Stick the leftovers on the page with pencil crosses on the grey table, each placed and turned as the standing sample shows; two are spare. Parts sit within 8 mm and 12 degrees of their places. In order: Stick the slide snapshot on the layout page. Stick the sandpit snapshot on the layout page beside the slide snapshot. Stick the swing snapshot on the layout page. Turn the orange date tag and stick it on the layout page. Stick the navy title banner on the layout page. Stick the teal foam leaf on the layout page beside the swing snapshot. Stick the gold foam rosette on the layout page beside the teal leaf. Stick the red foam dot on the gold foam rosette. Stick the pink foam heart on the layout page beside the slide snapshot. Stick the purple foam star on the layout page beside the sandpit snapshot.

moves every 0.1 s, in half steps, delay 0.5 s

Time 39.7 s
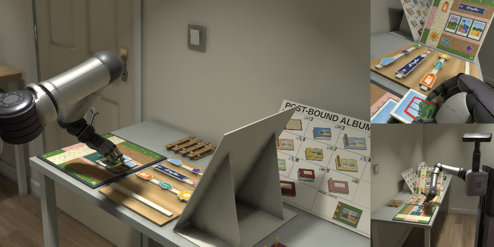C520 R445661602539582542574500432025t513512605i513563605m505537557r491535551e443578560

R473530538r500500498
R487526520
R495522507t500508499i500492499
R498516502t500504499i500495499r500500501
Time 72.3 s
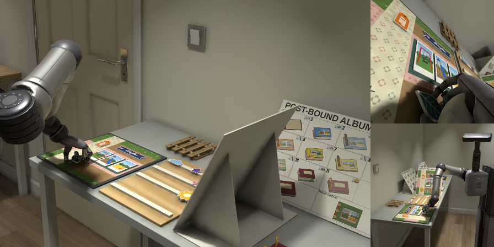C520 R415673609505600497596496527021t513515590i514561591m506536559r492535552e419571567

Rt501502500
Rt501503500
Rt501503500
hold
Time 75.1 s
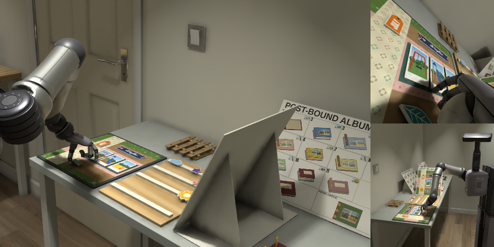C520 R418671610504600498596497527046t511499603i512579602m506536562r492534556e422570566

R485484495
R492472499t501500500
R498468500
hold
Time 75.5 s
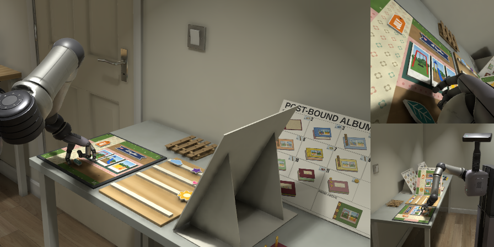C520 R416671609504600497596497527045t511500602i512579602m506536562r492534556e420570566

hold
R500496500
hold
hold
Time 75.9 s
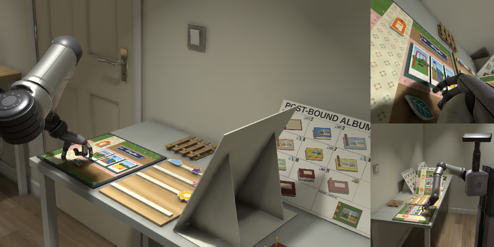C520 R414667609505600497596496527046t512499601i512579602m506536562r492534556e420567565

hold
R496500497506504501500t500501499i500498498
R494502497512508502500t501507493i501490489
R492504499516512503500t501512489i501488490
R492504499516514503500t501511490i501490492
R492504499516514503500t500510494i500491497
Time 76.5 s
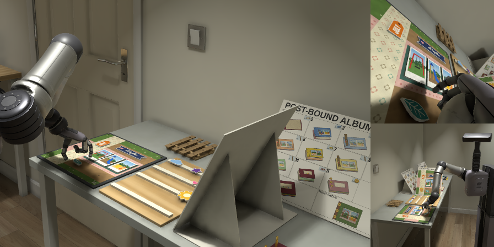C520 R414666609505600497596496527045t512500602i512579602m506536562r492534556e420566565

R492504499516514503500t501510498i501488499
R492504497518514503500t501511500i501488500
R492504497518514503500t501509500i501488500
R492504497516514503500i501495500
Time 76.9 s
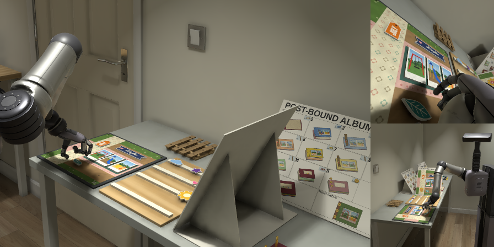C520 R413667609503600505598496521029t513510592i514567592m506536562r492534556e419566565

R494504499516512503500t500504500i500495500
Rt500506500
R496500499506504501500t500499500i500498500
Rt500499498i501495498m500500499r500500499
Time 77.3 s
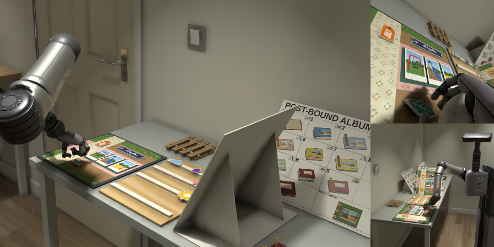C520 R412667609502599513599496514013t514520591i514555591m506536562r492534556e419567565

Rt500502500i500499500m500500501r500501500
Rr500501500
Rr500500501
R500504498t500501500
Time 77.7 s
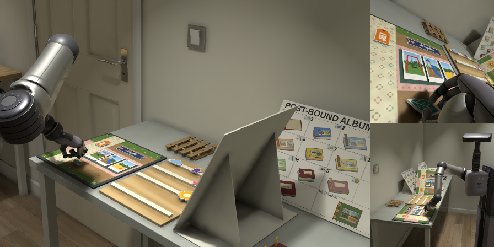C520 R411668609502598521600496507003t514527591i515549592m506536562r492534556e417567565

R502514498t500501499i500498499m500500499r500500499
R504520499t500501500i500501500m499500500r500500499
R502522498i500501500
R500520498t500501500
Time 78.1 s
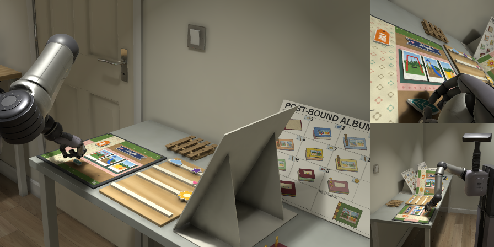C520 R411668609502598521600496507001t514528591i515548592m506536563r492534555e417567565

R498520498r500500501
R500522498
R502520500
R502518500
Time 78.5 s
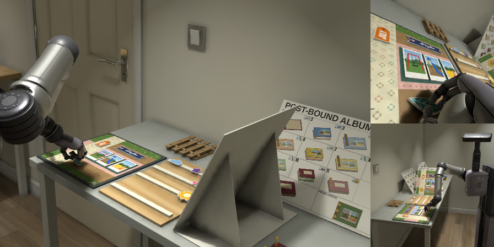C520 R412671609502598521600496507000t514530590i515548591m505536562r492534555e417569566

hold
Rt500499501i500498499m500500499r500500499
Rt500502500i500496499m501500498r500500497
Rt501504499i501495498m501500497
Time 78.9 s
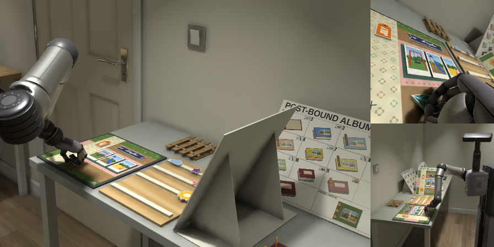C520 R411673609502598521600496507000t515531588i515549591m505536563r492534556e417571567

hold
R502506500t500503500m500500497r500500498
R504494501t500501501i500500501r500500498
R506480499t499500502i499502502m500500497r500500498
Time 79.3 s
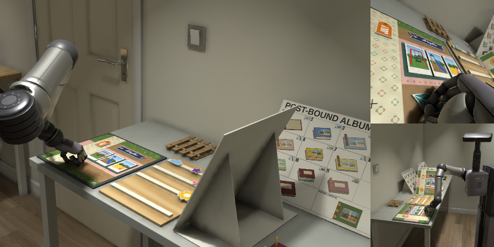C520 R411674609502598521600496507000t515531588i516547590m505536562r492534555e417571567

R515464492m500500497r500500498
R527450482500498500500t499494502i498508502m500500505r500500504
R554448466500494500500t499486502i498515501
R583454453498490500500t498479502i497522501
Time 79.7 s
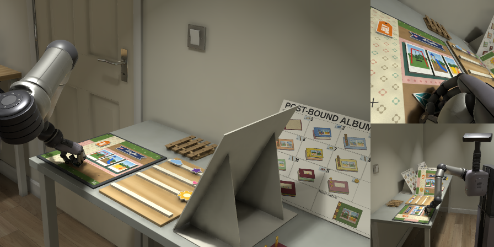C520 R411674609502598521600497507000t515533587i516544589m506536558r492534552e417571567

R603464442498488502500t499480502i498519501r500500502
R612472435496486501500t499487501
R614478434496486501500e566452442
R617484432496486499500
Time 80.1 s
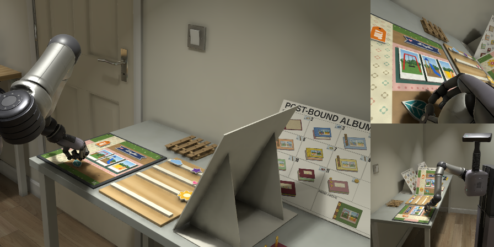C520 R414668607502598521600497508000t514531590i515549591m506536559r492534552e419567565

R617488432496488499500
R617492432498488500500
R615494432498486500500
R615496432498486500500
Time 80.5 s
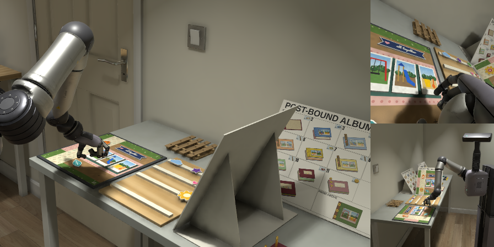C520 R434662597499598519599497516031t513509592i513570593m506536563r492534556e432555555

R615498432496486501500
R616498434496486501500
R616500434496486499500
R615502432496486499500
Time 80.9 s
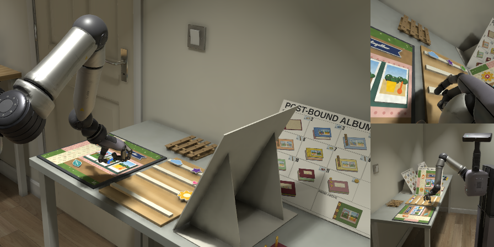C520 R454660586498598518597498524032t513509592i513570593m506536563r492534556e444550544

R615506432496486499500
R614506434498488500500
R610508435498488500500
R603510440498488500500
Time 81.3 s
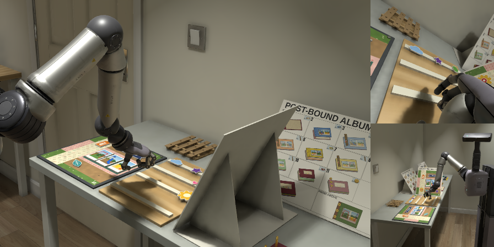C520 R473660575496599516595499532032t513509592i513570593m506536563r492534556e454549530

R588514448
R570514459498494500500
R541510474
R520504489
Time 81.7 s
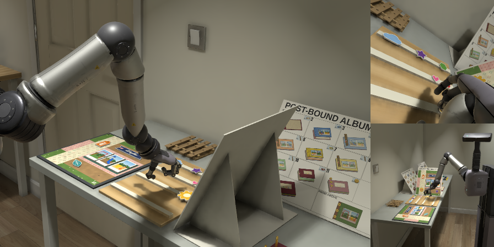C520 R493661563494599514592500539032t513509592i513570593m506536563r492534556e462552516

R505500497
hold
hold
R497512504
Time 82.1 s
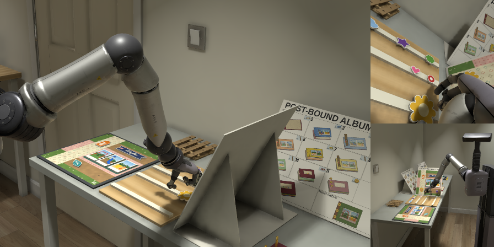C520 R506664556493599513590500543032t513509592i513570593m506536563r492534556e467556508

R497526506
R497530506e516530499
R497528504
R498520502
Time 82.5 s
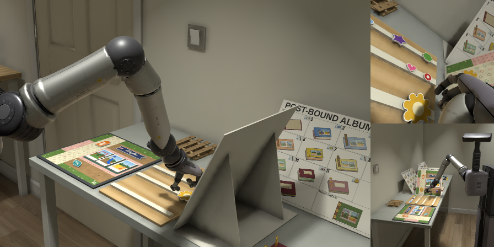C520 R506664555494599513590500543032t513509592i513570593m506536563r492534556e467556508

R498516502
R498512502
R498512500
R498512500
